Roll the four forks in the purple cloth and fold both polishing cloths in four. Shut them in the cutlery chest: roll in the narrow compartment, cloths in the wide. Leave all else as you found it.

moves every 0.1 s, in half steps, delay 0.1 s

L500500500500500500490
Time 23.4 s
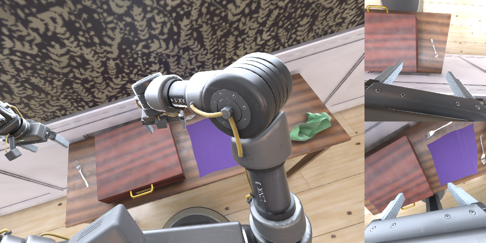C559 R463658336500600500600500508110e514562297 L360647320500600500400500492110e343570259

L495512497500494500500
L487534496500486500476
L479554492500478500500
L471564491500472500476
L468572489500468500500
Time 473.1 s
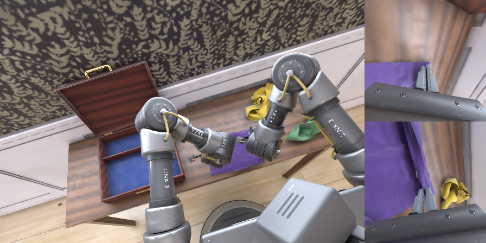C559 R547714350493581558490441580007e558610345 L499716345494581559491441580002e464618324

R503512488 L500508487
R503512490 L499510488
R503510490 L498508490
hold
R502502496
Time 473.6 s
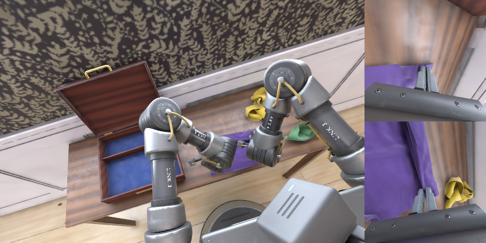C559 R548717347493581558490441580007e554613344 L499718342494581559491441580002e466620324

hold
hold
hold
R502500501 L500500500500500500510
R502498501500502500505 L500498500500500500507
R502496501500502500506 L500496500500500500511
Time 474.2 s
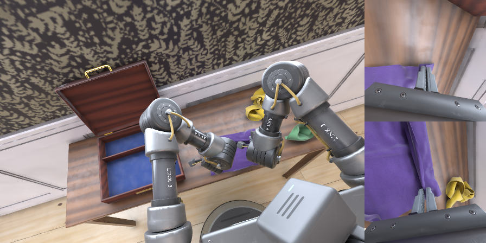C559 R548717347493581558490441580009e554613344 L499718341494581559491441580004e466620324

hold
R500496500 L500496500
hold
R501498498 L500498500
R501498494497500501500 L500496496498500499500
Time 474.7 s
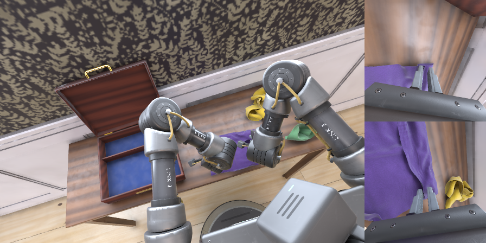C559 R548717347494581558491441580013e554612343 L499717342494581559491441580013e466619324

R501494489496500500500 L501494489496500500500
R502492483492500498500 L502492483492500498500
R503490479490500497500 L504490478490500497500
R503488479488500497500 L504488478488500497500
R501490480490500497500 L502490481490500497500
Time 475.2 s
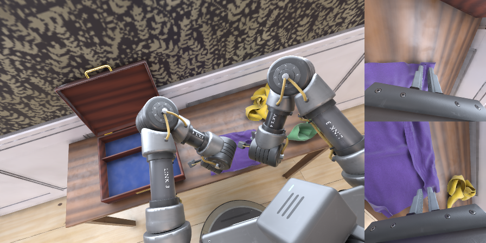C559 R549715343495585553490447584013e558608344 L499715337495584553490446584013e464616323

L501494489
R500498496
hold
hold
hold
R504494497491500500503 L499492493493498501503
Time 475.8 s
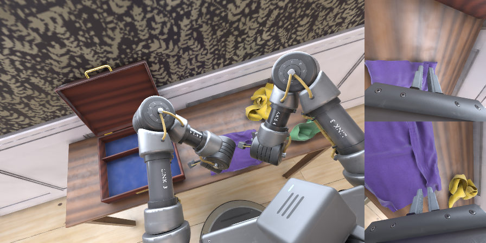C559 R549714342495586551490449585013e559607344 L499714336496586551490449585013e462615323

R506486492483498498506 L497484488487498500506
R509478491478496500500 L500478482482498500500
R509478486473496500503 L499476479479496501500
R509476486471496500500 L498474477477496502500e483462485
R507478486471496500500 L499476475477496502505
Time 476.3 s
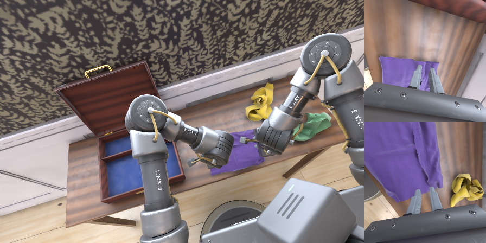C559 R551709339495594533487466593022e581601350 L499709332494592538488462592019e458608320

R508482484471496500500 L500480473478498500500
R509488482472498498505 L498488472477498498500
R511494477475500497500 L498496468476498495500
R511500472476500495500 L498500462476498495504
R512504466477500493500 L500504453474500494500
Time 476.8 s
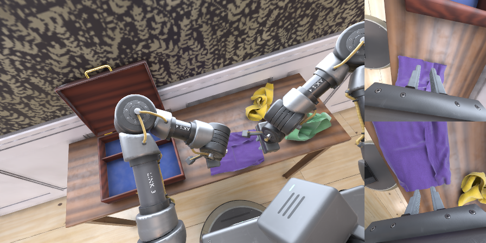C559 R553706334497599511485489598027e596600352 L498707324495598518485481597028e452605318

R515506465477500493503e514506502 L504504451474500494500
R514506467478500494500 L504506455477500493500
R510504474482500496500 L501504465483500494500
R506502483 L501502479488500497500
L500500491496500500503
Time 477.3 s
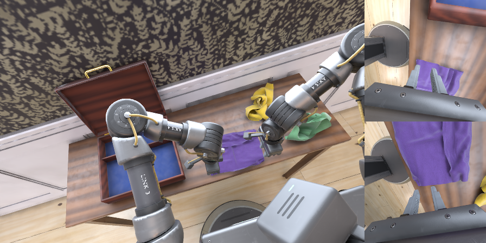C559 R556708327501600495485505599030e599602353 L499708314500600501485499599028e446608317

hold
L500500500
hold
hold
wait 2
R495514491504496502497 L505514494502500501497
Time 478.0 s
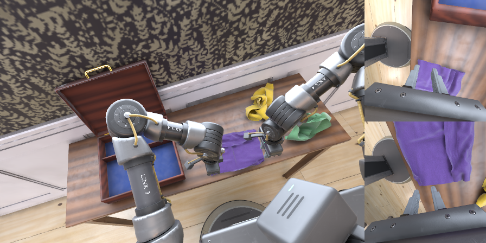C559 R556708327501600495485505599030e599602353 L499708314500600501485499599031e447608317

R493528483508492502500 L508528488504498500500
R492538479508490502500 L509538486504498500500
R493536483508490502500 L506536487504498500500
R497532488508494502500 L504534491504498502500
R501528494 L504528495
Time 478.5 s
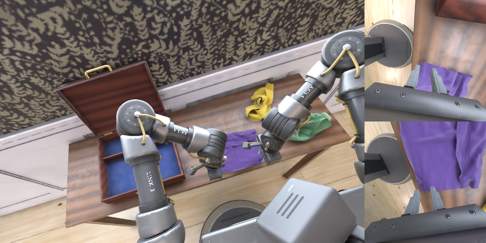C559 R554716323500600502478498598027e590609355 L501716311499600504484496599028e451615321

R501524498505500503500 L503524499502500501497e510516507
R500524500 L500522500503500499500e509514504
R500520500504500502500 L500520500
R498514499 L499516497502500501500
R498508499502500501497
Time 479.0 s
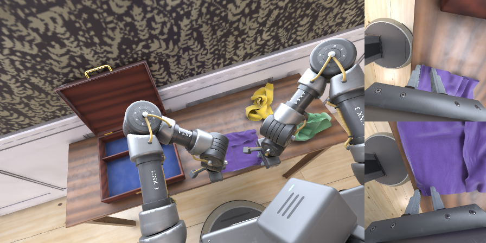C559 R554721322498600505478495597027e587614356 L501721311499600506483494598025e453619322

R500502500500500500496 L500502500
R502502501500500500490
R501502503501500498503
hold
R500502500
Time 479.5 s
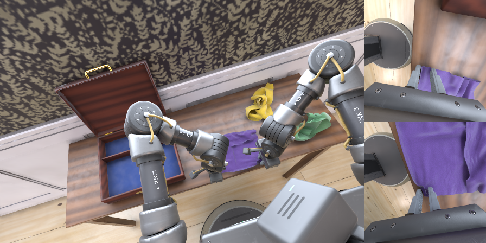C559 R554721322499600505478495597018e587614356 L501721311499600506483494598025e453619322

hold
hold
hold
R499502502500500500497 L499502502500500500497
R499502502500500500492 L499502502500500500492
R500502504 L498502504
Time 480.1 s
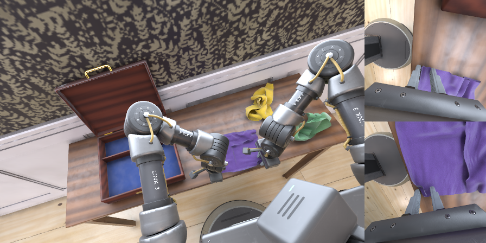C559 R554721323499600505478495597017e587614356 L501721311499600506483494598017e453619322

R500502504500500500496 L500500504500500500496
R500502504
R500502504500500500496 L500500504500500500497
L499500506
R500502504500500500497 L498500504500500500497
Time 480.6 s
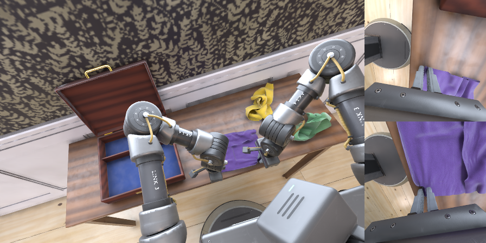C559 R554721323499600505478495597009e588614356 L501721312499600506484494598010e453619322

L498500504
R498502504 L498500504500500500495
L500500504
R498500504
hold
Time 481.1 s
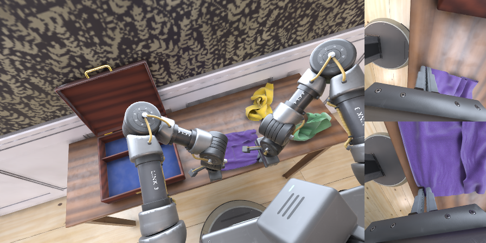C559 R554721324499600505478495597007e588614356 L501721313499600505483494598002e452619322

hold
hold
R501490503 L499486502
R500478504498502499500e508472493 L500472504
R499468506 L499458506498502499500
R499466506498502499500 L497454505
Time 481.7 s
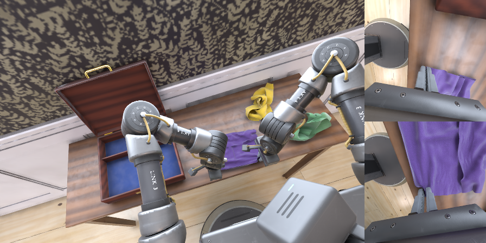C559 R554718325499600504479496598007e590610355 L501718314499600505484494598002e451615320

R500464509496502498500 L496452509496502500500
R498464513 L497454512
R499464515496502500500 L498454517496502500500
R498466517496504500500 L497456521496502498500
R499468521 L496456527496502498500
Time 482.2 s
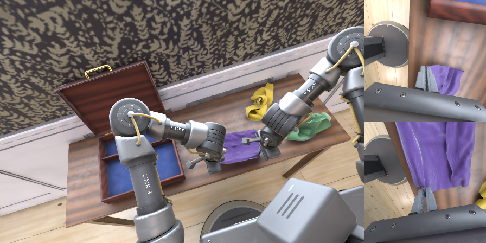C559 R554709328499600502480498598007e596602353 L500706317499600502485497599002e447606316

R497468525496502498500 L497458534496502498500
R497470530496502498500 L497460539496502500500
R496472531496504498500 L498464541496502500500e497474488
R498478537496504500500 L497470547496502498500e500480491
R495480542494504499500 L496476556496504498500e503488495
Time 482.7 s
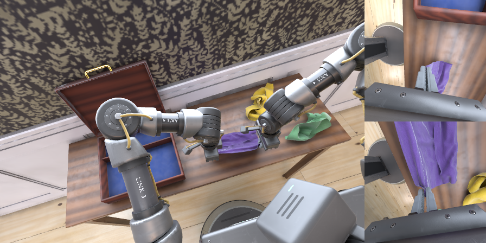C559 R553702335501600498483502599007e602598351 L499696326500600499487501599002e445599313

R495484547495504497500 L494480564495504497500e507494499
R494486550495506497500 L493482565494504499500
R495488547 L494482559
R498490537496504498500e501494498 L495486548498502499500
R499494521498502499500 L498492528
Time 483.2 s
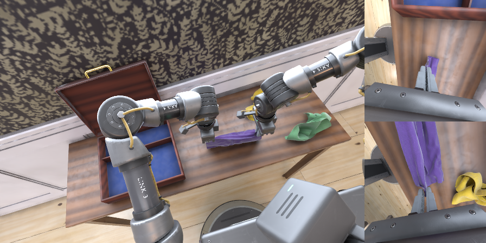C559 R551698346502600494487506599007e604597350 L498691341502600494490506599002e448598313

L497498510
L500500500500500500500
hold
hold
hold
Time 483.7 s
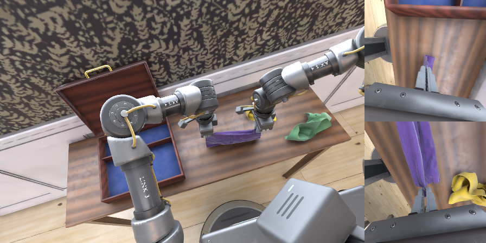C559 R551698348502600493488507599007e604597350 L497690343502600494490506599002e448598314

R498502513498502499500 L497504516498502499500
R499506526496502498500 L494508535496502500500
R498508537495504497500 L494512550494502499500
R497510539494504499500 L496514556494502499500
R497510539496504500500 L496516554496504498500
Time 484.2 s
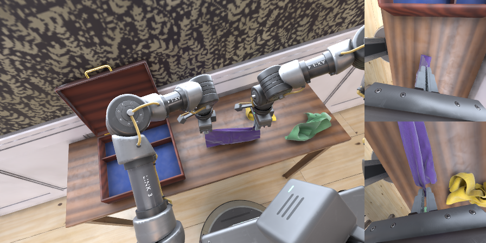C559 R551699353503599490490510599007e603599351 L496692350503600491492510599002e453601316

R496512536496504498500 L496518549496504498500
R496516531495504497500 L495522542496504498500
R496522527495504497500 L497530539495502497500
R499526526495506497500 L497536534495502497500
R499528521496506498500 L496540531495504497500
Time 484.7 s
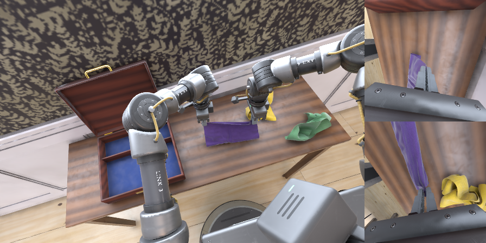C559 R550703362504599485493515599007e599604354 L495698362504599486495514599002e462609321

R498526519496504498500 L499536526496504498500
R498522513496502498500 L498530519
R500512509 L499516511
L498506504500500500500
R500500500
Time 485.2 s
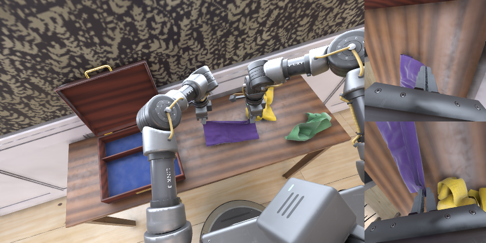C559 R550708366505598482496518598007e596608355 L495705367505598483497517599002e466614323

hold
hold
hold
R496508503502502501500 L500512509498502499500
R496518505504504500500 L498526517496504498500
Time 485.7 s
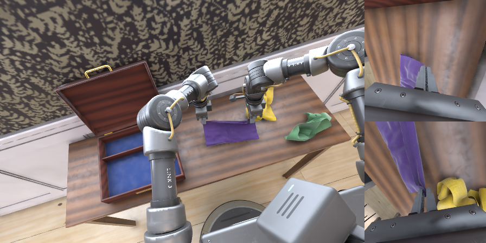C559 R549709366505598483497517598007e596609355 L495706367505598483497517598002e467615323

R496526509506504501500 L499536521
R497526510506504501500e507526508 L497536521498502499500
R498522508506504501500 L498532514498502499500
R498520504506504501500 L499528506496504498500
R499518502 L500524504
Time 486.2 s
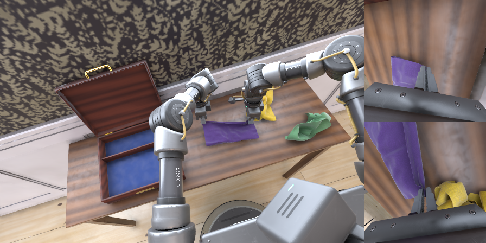C559 R549715368503599488500512599007e597614357 L494714371506598480500520598002e474624325

R499518502504502502500 L498522504496502500500
R499514502 L498518504
R499510502 L499516502
R500506500502500501500 L500508500
L498502499498500499500
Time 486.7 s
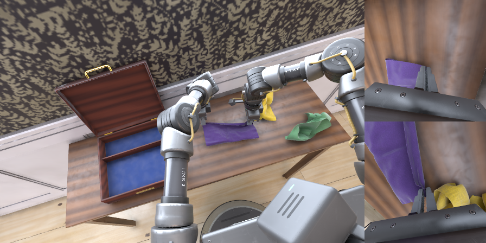C559 R549718368502599489501511599007e597616357 L494718372506597478501522597002e477628326

hold
hold
hold
hold
R500498500500500500503 L500500500500500500510
L500500500500500500506
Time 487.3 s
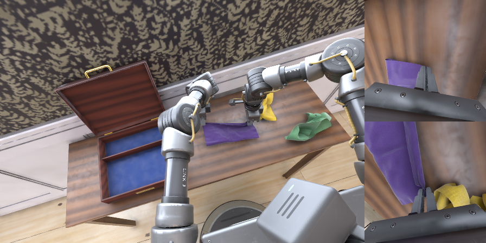C559 R549718368502599490501510599007e597616357 L494718372506597477501523597002e478629326

R500500500500500500510 L500500500500500500506
L499500502
hold
R500500500503500499500 L500500504504500500500
R500498500504500500500 L502500510506500501500
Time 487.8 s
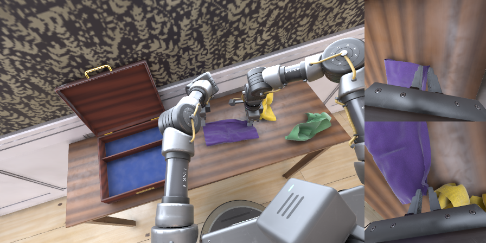C559 R549718368502599490501510599017e597616357 L494718372506597477501523597013e478629326

R499496502506500501500 L500498513510500503500
R499496502507500503500 L501500512513500504503
R499486502508500502500 L499490511514500502500
R500468500508500502500 L500478509514500502500
R500454500508500502500 L499466506514500502500
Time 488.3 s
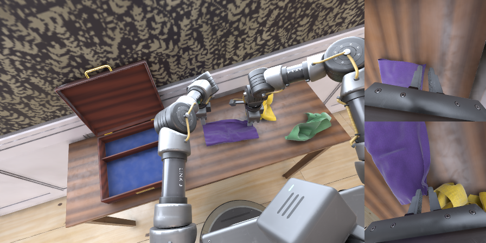C559 R548716368501600496501504600017e599614357 L494717375504599487501513599016e473625326

R501450498508500502500 L501462503512500503500
R501462498 L501472503508500502500
R500482500 L500488500504500502503
hold
L499500502
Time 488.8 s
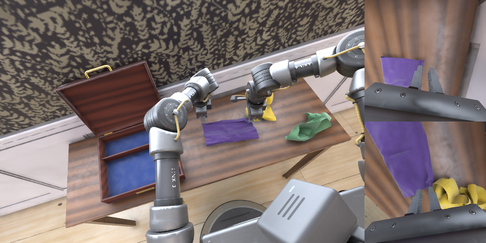C559 R548708368500600500501500600017e601609355 L494711376502600494500506600019e469620325

hold
hold
hold
hold
hold
R513490500500498504503 L510492489500500500506
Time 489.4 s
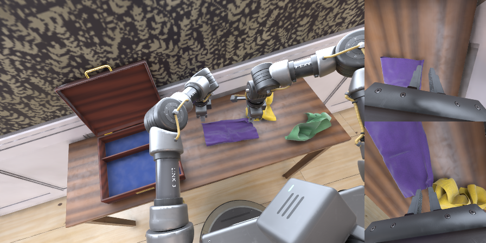C559 R548708368500600500501500600017e601609355 L494711376502600494500506600019e470620325

R529482499499496506500 L517482479502498501515
R541472498498496508500e561480489 L525474472502496501500
R546470497497494510500e567478485 L529472467502494501519
R549468499497494510500 L530472466502494501500
R552470498497492512504 L530474466502494501507
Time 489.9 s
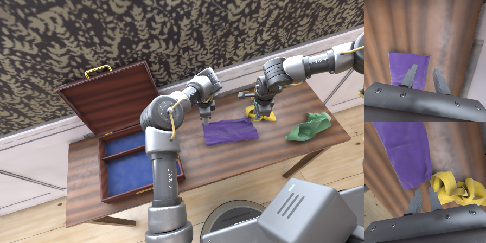C559 R557702368494600499497501600020e616605352 L499706370501600496497504600043e467614323

R551470500497492512500 L534480465503496499500
R550472502497494510500 L534486465502496501505
R550476502497494510500 L537494464502494501500
R549480504499494511503 L541498466502494501505
R551480505499492511500 L546502464503496499500
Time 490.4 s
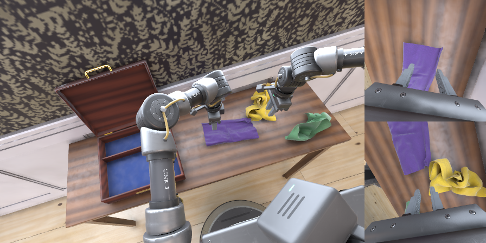C559 R569695368485599496491503600028e635604347 L508703362501600498493502600060e466611322

R551482505499492511500 L550504464502496501503
R548482505497494510500 L550504464502496501500
R544484506497494510503e556520476 L547504467502496501503
R538488505498494508500 L539504474
R530492503499496506500 L530504479502498501500
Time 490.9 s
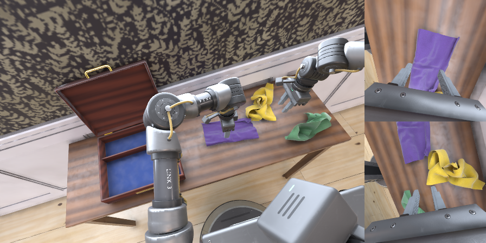C559 R581691370476597494484503599030e649607340 L520704354500600500489500599066e471612323

R517494502500498504500 L519502487
hold
hold
R500500500
R500500500
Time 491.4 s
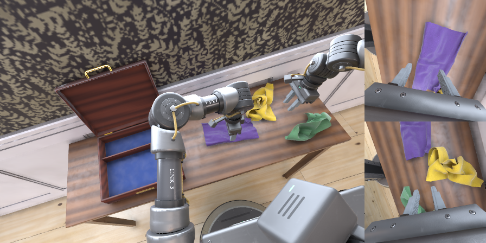C559 R584690370473596493483502599030e652608339 L523704351500600501488499599066e473612323

L500510500500500500497
L503532499
L504550500
L504556500
L504548500
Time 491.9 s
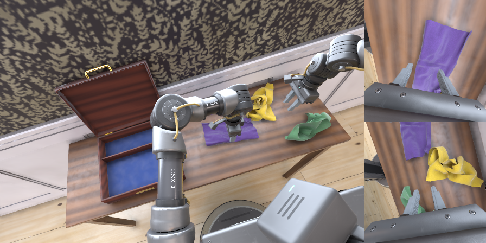C559 R585690370473596493483502599030e652608339 L524711351500600501489499599063e474619324

L503538499
L501528498
L500524500
L500518500
L500514500
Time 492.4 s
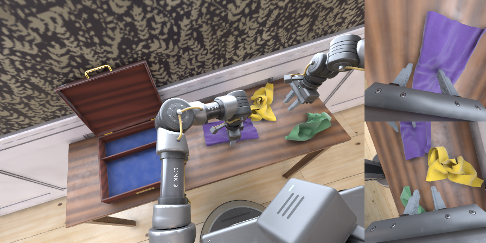C559 R585690370473596493483502599030e652608339 L524719351500600501488499599063e475624325

L498510499
hold
hold
hold
L500498500500500500497
hold
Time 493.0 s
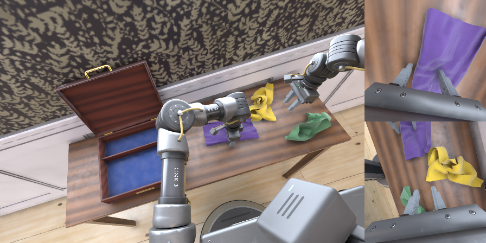C559 R585690370473596493483502599030e652608339 L524721351500600501488499599063e475625326

L500500500
L500500500500500500497
hold
L501500498500500500497
hold
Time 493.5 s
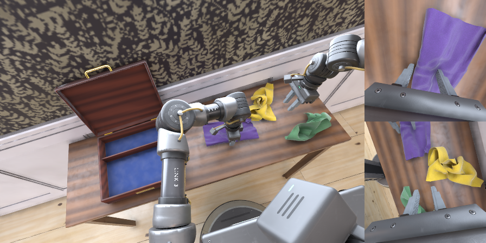C559 R585690370473596493483502599030e652608339 L524721351500600501488499599054e475625326

L501500498501500498497
hold
L498500499500500500497
hold
L500500500500500500497
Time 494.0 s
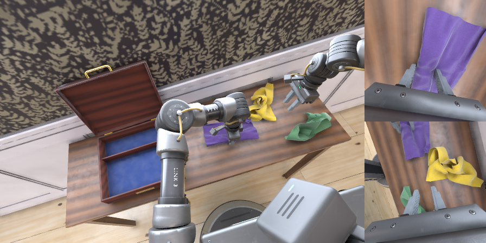C559 R585690370473596493483502599030e652608339 L524721351500600501488499599048e475625326

hold
L500500500500500500497
hold
hold
L500500500500500500497
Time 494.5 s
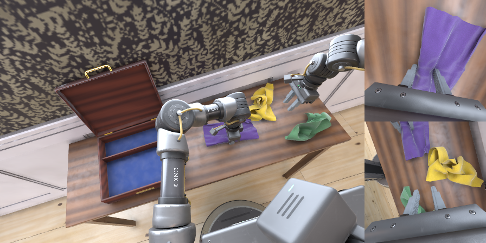C559 R585690370473596493483502599030e652608339 L524721351500600501488499599042e475625326

hold
L499500497500500500497
hold
hold
L500500500
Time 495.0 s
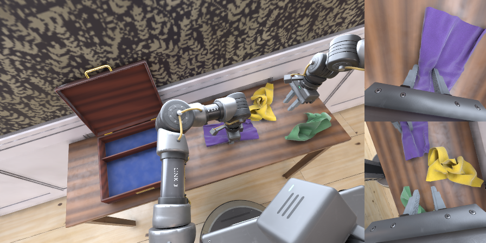C559 R585690370473596493483502599030e652608339 L524721351500600501488499599036e475625326

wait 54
L500500500500500500497
hold
L500500500500500500497
hold
L500500500500500500497
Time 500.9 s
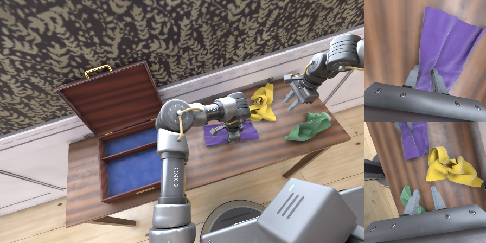C559 R585690370473596493483502599030e652608339 L524721351500600501488499599031e475625326

hold
L500498500500500500497
hold
L498500499500500500497
hold
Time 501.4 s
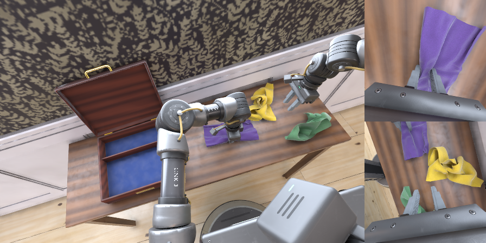C559 R585690370473596493483502599030e652608339 L524721351500600501488499599023e475625326

L500500500500500500497
hold
L501500498500500500497
hold
L500500500500500500497
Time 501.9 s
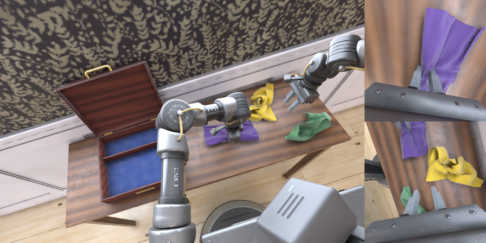C559 R585690370473596493483502599030e652608339 L524721351500600501488499599018e475625326

hold
L500500500500500500497
hold
L498500499500500500497
hold
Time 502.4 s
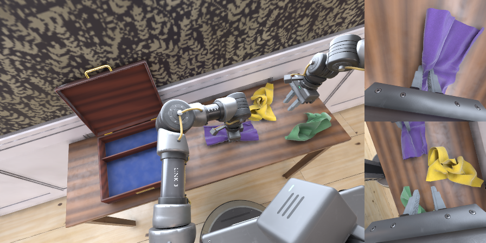C559 R585690370473596493483502599030e652608339 L524721351500600501488499599011e475625326

L500500500500500500497
L500500500
hold
hold
hold
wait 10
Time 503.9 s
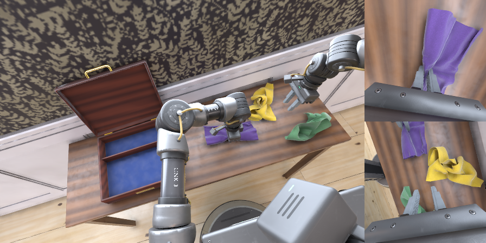C559 R585690370473596493483502599030e652608339 L524721351500600501488499599009e475625326

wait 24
L500498500
L500494500
L500490500
L498486499
L500484500
